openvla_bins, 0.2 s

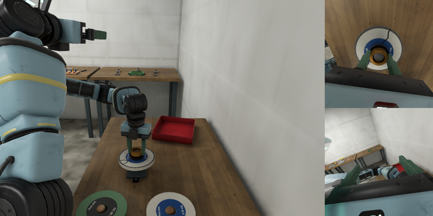R -218 -205 546, 20 -29 94, 97 18 -16, 110. L -105 175 823, -3 93 38, 98 10 -18, 46. Camera 572, 3 -93 -37

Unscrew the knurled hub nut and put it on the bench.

128 128 128 128 128 128 255 128 128 128 128 128 128 82
